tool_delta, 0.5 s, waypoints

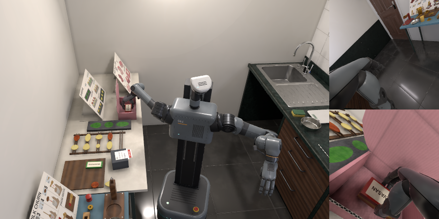R -281 1427 1861, 0 100 0, -100 0 -8, 50, tips 17 11 124, 26 77 124, 6 78 125, -15 78 121. L 554 1185 902, 0 100 0, 23 0 97, 96, tips 17 13 122, 29 -106 123, 6 -107 125, -18 -107 121. Base. Camera 1475, 2 61 79, 100 -3 0

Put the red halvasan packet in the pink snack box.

R500500502500500500507t500496500i500504500m500504500r500504500 L500500500
